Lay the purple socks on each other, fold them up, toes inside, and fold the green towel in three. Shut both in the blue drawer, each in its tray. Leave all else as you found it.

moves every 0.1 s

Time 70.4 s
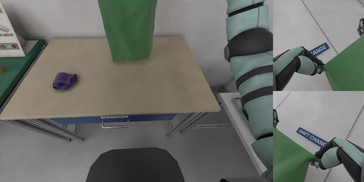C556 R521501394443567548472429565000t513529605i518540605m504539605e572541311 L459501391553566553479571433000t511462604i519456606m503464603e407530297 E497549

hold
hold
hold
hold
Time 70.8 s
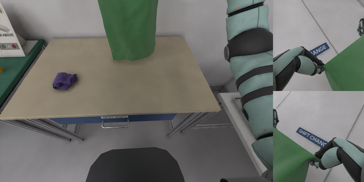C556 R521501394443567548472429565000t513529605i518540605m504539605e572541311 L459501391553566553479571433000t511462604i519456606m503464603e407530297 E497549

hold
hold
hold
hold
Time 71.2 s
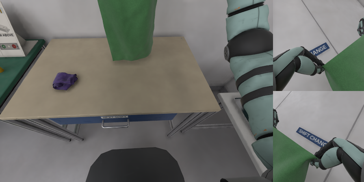C556 R521501394443567548472429565000t513529605i518540605m504539605e572541311 L459501391553566553479571433000t511462604i519456606m503464603e407530297 E497549

hold
hold
hold
hold
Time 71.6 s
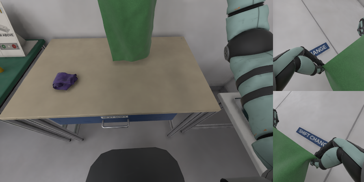C556 R521501394443567548472429565000t513529605i518540605m504539605e572541311 L459501391553566553479571433000t511462604i519456606m503464603e407530297 E497549

hold
hold
hold
hold
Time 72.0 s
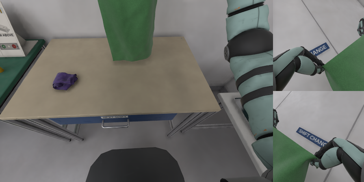C556 R521501394443567548472429565000t513529605i518540605m504539605e572541311 L459501391553566553479571433000t511462604i519456606m503464603e407530297 E497549

hold
hold
hold
hold
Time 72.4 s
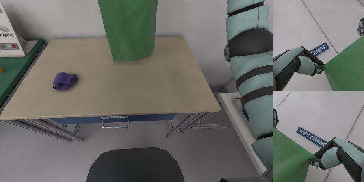C556 R521501394443567548472429565000t513529605i518540605m504539605e572541311 L459501391553566553479571433000t511462604i519456606m503464603e407530297 E497549

hold
hold
hold
hold
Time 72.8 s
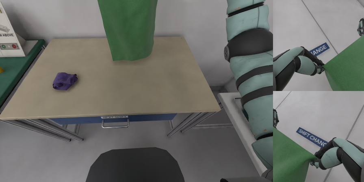C556 R521501394443567548472429565000t513529605i518540605m504539605e572541311 L459501391553566553479571433000t511462604i519456606m503464603e407530297 E497549

hold
hold
hold
hold
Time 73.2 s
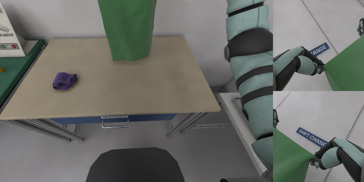C556 R521501394443567548472429565000t513529605i518540605m504539605e572541311 L459501391553566553479571433000t511462604i519456606m503464603e407530297 E497549

hold
hold
hold
hold
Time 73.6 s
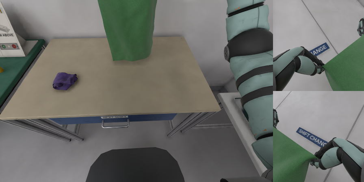C556 R521501394443567548472429565000t513529605i518540605m504539605e572541311 L459501391553566553479571433000t511462604i519456606m503464603e407530297 E497549

hold
hold
hold
hold
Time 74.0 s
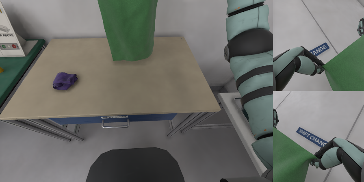C556 R521501394443567548472429565000t513529605i518540605m504539605e572541311 L459501391553566553479571433000t511462604i519456606m503464603e407530297 E497549

hold
hold
R503503495 L500502494
R503508489 L501506488
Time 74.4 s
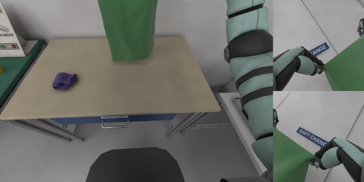C556 R521502393443567548473429565000t513529605i518540605m504539605e572542311 L459502390553566553479571433000t511462604i519456606m503464603e406530296 E497549

R503517478498500499500 L501514478498500501500
R504526469495500498500 L502523469495500502500e473508484
R504531463493500497500 L502530462492500503500
R503534461491499495500 L502534460490501504500
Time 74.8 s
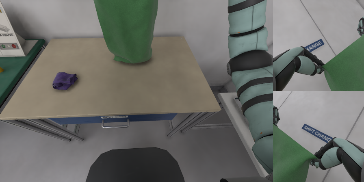C556 R521514380446572544471435570000t513529605i518540605m504539605e581553309 L460513377550572548477565427000t511462604i519456606m503464603e395533289 E497549

R503535461489498494500 L502536460488502504500
R504537462488498494500 L503538461487502505500
R504538463487498494500 L502538462487502506500
R503538463487498493500e519513488 L502538463487502506500
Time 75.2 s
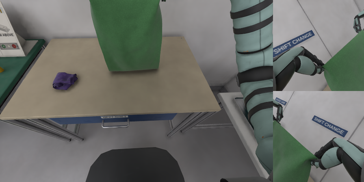C556 R522530364451582530464450579000t513529605i518540605m504539605e591560304 L460530361546582534472550418000t511462604i519456606m503464603e385535281 E497549

R503538462488498493500 L503538462487502505500
R503538462488498493500 L502538462487502505500
R503538462487498493500 L502538462487502506500
R503538462487497493500 L502538462487502506500
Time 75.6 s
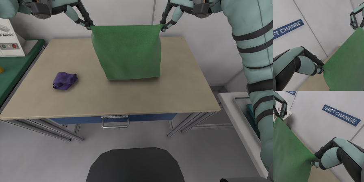C556 R523547348459590514458468585000t513529605i518540605m504539605e599564298 L461546345540590518467533412000t511462604i519456606m503464603e379535273 E497549

R503538463487497493500 L502539462486503506500
R503538463486497493500e513506488 L503539462486503507500
R502539463486497492500e511506489 L503539463485503507500
R503539463486497492500e511504489 L502539463485504507500
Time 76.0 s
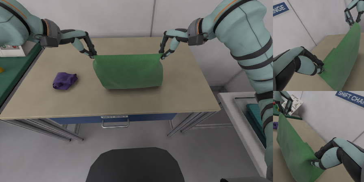C556 R523564332468595496453488587000t513529605i518540605m504539605e606567292 L462564328532595498461511409000t511462604i519456606m503464603e376536269 E497549

R503539463486496492500e510504489 L502539463486504507500
R502539463486496492500e508505491 L502539463486503506500
R502538464486497492500e506506492 L502538463486503506500
R502536466487497493500 L502535465486503506500
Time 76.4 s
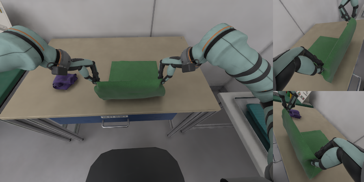C556 R524579318478595478449508586000t513529605i518540605m504539605e610569288 L463578315525595480457492410000t511461604i519456606m503464603e375538268 E497549

R502528473490497494500 L502528473489503505500
R502519480492498496500 L501519481493502504500
R502509489 L501509489496501502500
R502503495 L500502495
